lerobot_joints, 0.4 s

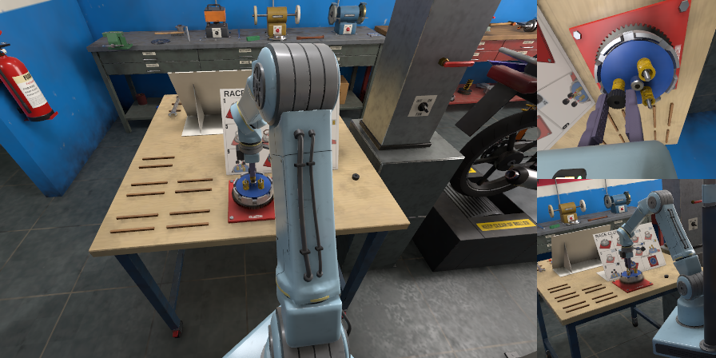R joints 34 25 10 105 -21 58 -93, 489 -214 108, 0 0 -100, -83 56 0, 24. Torso joints 457. Head -40 42. Camera 4 131 611, 57 -48 -67, -64 -76 0
{"j1.pos": 33.9, "j2.pos": 25.3, "j3.pos": 9.9, "j4.pos": 105.1, "j5.pos": -21.2, "j6.pos": 58.2, "j7.pos": -93.0, "grip.pos": 34, "t1.pos": 456.6, "pan.pos": -40.1, "tilt.pos": 42.0}

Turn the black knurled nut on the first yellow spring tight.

{"j1.pos": 23.6, "j2.pos": 25.8, "j3.pos": -2.3, "j4.pos": 103.7, "j5.pos": -14.4, "j6.pos": 58.7, "j7.pos": -47.1, "grip.pos": 21, "t1.pos": 456.6, "pan.pos": -40.0, "tilt.pos": 42.0}
